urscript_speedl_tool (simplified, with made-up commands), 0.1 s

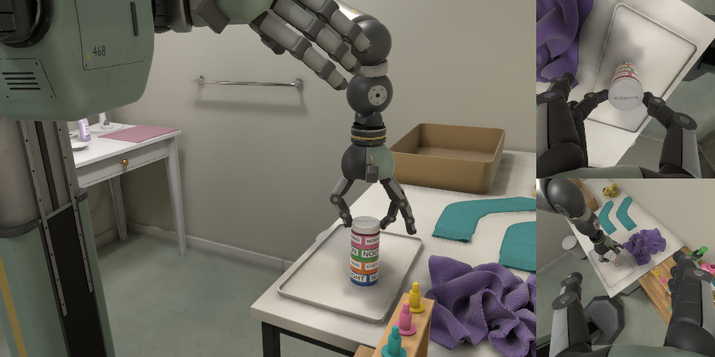R 45 28 535, 62 66 42, 48 10 -87, 126, tips 0 -75 145, 23 74 147, 0 74 147, -23 74 147. L 168 344 743, 1 100 -2, -98 1 20, 44, tips 0 32 144, 23 -78 145, 0 -30 146, -23 -80 145. Camera 473, -1 33 95, 100 4 0

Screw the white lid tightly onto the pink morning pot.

right: speedl(in_tool([0.000, 0.000, 0.000, 0.00, 0.00, 0.00]), a=5)
right: rq_move(0)
right: set_thumb([0.000, 0.000, 0.000])
right: set_index([0.000, 0.000, 0.000])
right: set_middle([0.000, 0.000, 0.000])
right: set_ring([0.000, 0.000, 0.000])
left: speedl(in_tool([0.000, 0.006, 0.005, -0.02, 0.02, 2.01]), a=5)
left: rq_move(196)
left: set_thumb([0.000, 0.000, 0.000])
left: set_index([0.000, 0.000, 0.000])
left: set_middle([0.000, 0.000, 0.000])
left: set_ring([0.000, 0.000, 0.000])
